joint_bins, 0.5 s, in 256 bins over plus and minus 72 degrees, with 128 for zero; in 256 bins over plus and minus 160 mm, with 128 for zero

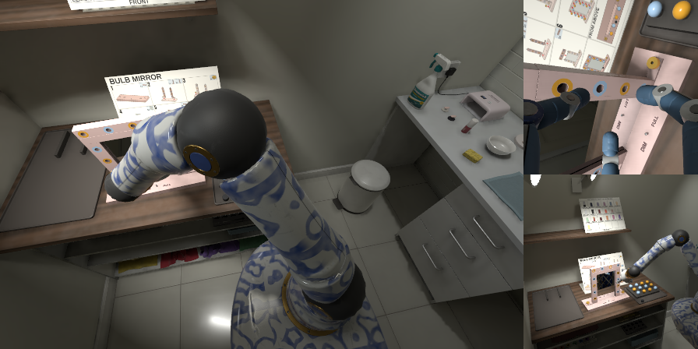R joints -46 30 13 108 -83 51 -48, 501 352 206, 78 -7 -62, -60 18 -78, 55, tips 0 -32 147, 32 18 147, -32 18 147. Torso joints 582. Base. Head -10 55. Camera 11 139 755, 56 -10 -82, -17 -99 0

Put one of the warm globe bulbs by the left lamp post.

179 142 146 111 192 115 60 65 128 132 127 123 125 126 133 125 126 128 128 128 128 128 128
